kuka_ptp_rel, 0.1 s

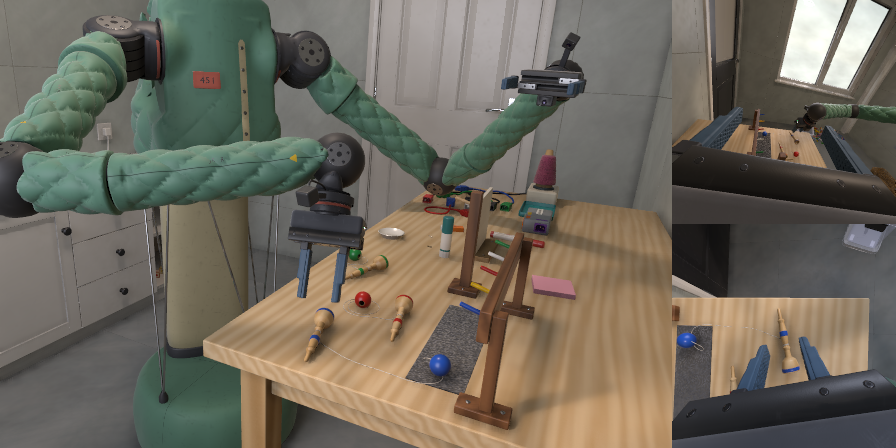R joints 65 23 -75 98 43 -104 -76, 813 -19 837, 33 -26 -91, -62 -79 0, 42. L joints 20 48 12 107 -64 67 -42, 732 461 1152, 48 -87 -7, -88 -48 3, 110. Torso joints 640. Camera 1433 -312 1159, -85 43 -29, 44 90 5

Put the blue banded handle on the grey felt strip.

R: PTP_REL {A1 -0.33, A2 0.14, A3 -0.25, A4 -0.35, A5 -0.33, A6 0.65, A7 -0.14}
